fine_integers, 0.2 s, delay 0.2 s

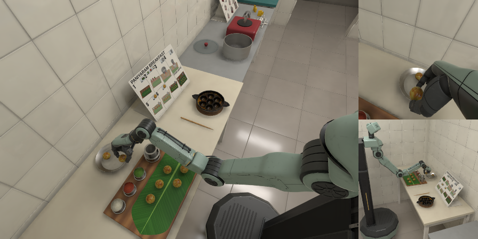R 785 105 86, 1 33 -94, 100 2 1, 23, tips 20 27 149, 20 84 150, 8 54 76, -14 51 67. Base. Camera 305 324 950, 31 -51 -80, -88 -46 -4
78494,10451,8630,-20218,-20585,-3613,2272,1961,2703,14872,2014,8360,15018,838,5410,7569,-1361,5105,6746,0,0,0

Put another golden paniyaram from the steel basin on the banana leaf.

68564,12688,9393,-18577,-21727,-3280,773,2014,3516,14734,2056,7671,14864,836,5397,7602,-1359,5109,6739,0,0,0
